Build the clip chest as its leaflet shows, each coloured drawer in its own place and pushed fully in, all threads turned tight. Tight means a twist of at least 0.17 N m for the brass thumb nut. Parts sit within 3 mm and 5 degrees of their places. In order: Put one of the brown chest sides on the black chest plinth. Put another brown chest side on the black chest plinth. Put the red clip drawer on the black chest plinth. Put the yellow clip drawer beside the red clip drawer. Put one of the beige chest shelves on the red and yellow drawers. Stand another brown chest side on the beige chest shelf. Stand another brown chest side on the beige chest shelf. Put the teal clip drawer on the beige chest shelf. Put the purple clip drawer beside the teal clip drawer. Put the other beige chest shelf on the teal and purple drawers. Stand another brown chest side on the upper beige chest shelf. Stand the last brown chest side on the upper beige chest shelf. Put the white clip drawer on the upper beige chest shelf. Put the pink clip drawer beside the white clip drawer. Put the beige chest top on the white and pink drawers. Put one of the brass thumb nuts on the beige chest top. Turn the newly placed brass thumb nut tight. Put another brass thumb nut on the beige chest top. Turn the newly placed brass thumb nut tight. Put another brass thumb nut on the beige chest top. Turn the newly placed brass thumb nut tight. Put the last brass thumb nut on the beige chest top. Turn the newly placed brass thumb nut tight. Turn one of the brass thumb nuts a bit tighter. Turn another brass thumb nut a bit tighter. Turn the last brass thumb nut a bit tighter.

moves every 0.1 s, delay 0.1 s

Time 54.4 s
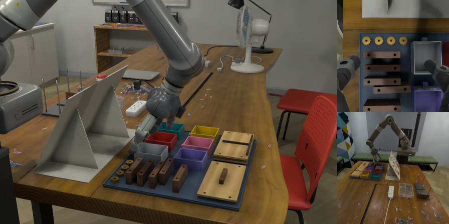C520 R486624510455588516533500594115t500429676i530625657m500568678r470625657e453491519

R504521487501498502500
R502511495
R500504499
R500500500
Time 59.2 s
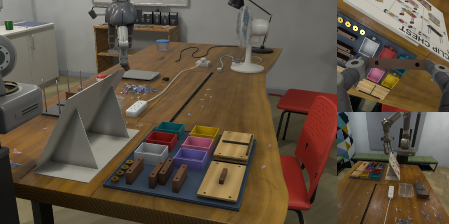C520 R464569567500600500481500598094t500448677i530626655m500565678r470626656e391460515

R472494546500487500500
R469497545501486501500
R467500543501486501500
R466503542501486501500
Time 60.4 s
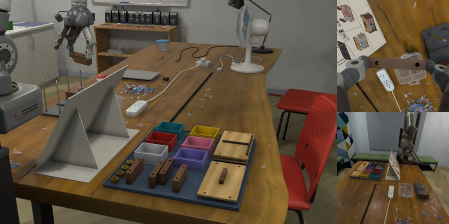C520 R417580619495600494427501568094t500448677i530626655m500565678r470626656e395464537

R458521527490487509500
R456521526489487509500
R455521524488487509500
R455521522488488508500
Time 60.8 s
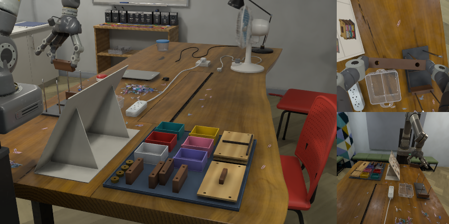C520 R395590632484595473413500549094t500448677i530626655m500565678r470626656e400478564

R456521520488488506500
R459519517489489505500
R469514512492493504500
R482508506495496502500
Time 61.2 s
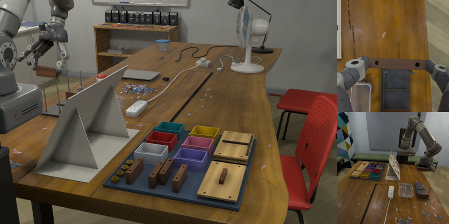C520 R377598639483587455406500535094t500448677i530626655m500565678r470626656e396494582

R493503502498498501500
hold
R500500500
hold
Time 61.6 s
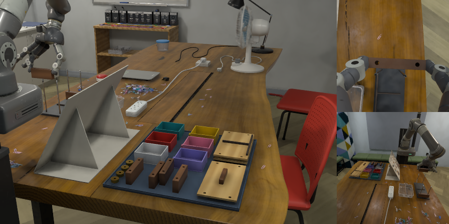C520 R375599640483586453406500533094t500448677i530626655m500565678r470626656e396496584

R501500501
R504501505
R509502509501500501500
R511503512
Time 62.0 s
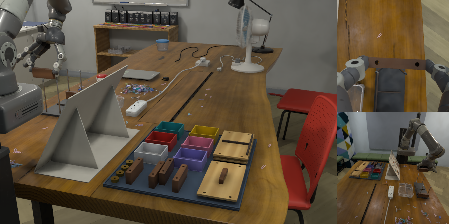C520 R376599641483587453406500534094t500448677i530626655m500565678r470626656e396497584

R511505513
R507507508
R502509502
R500508500
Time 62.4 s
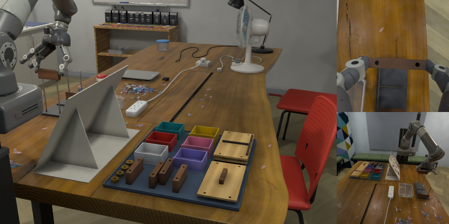C520 R380602645482587453406499534094t500448677i530626655m500565678r470626656e398502588

R499508500
R500509500
R500508500
R500504500
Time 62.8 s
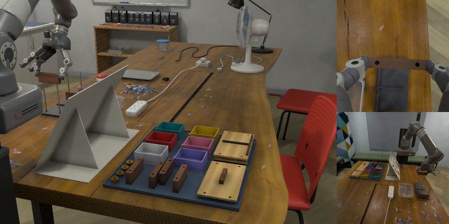C520 R380606645482587453406499534094t500448677i530626655m500565678r470626656e398503588

R500501500
hold
hold
R500506500
R500513500
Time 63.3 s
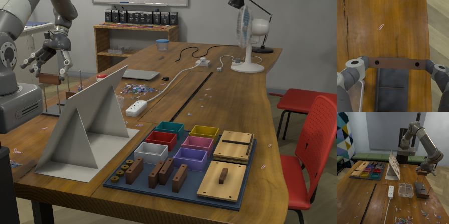C520 R380607645482587454406499534094t500448677i530626655m500565678r470626656e398504589

R500522500
R500529500
R500532499
R500532500
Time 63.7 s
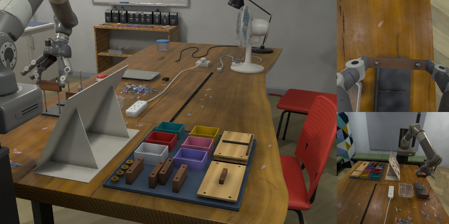C520 R380618645482587453406499534094t500448677i530626655m500565678r470626656e398510592

R500532500
R500532500
R500530500
R500527500
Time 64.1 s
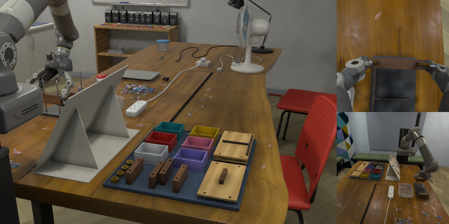C520 R380632645482586453406499534094t500448677i530626655m500565678r470626656e399518596

R501520500
R501513500
R500505500
hold
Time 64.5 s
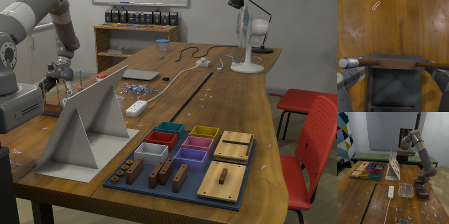C520 R380640645482587453406499534094t500448677i530626655m500565678r470626656e399522598

R500501500
hold
Rt500499499
Rt500493501i500495504m500487502r500495504
Rt500483502i500484512m500498503r500484512
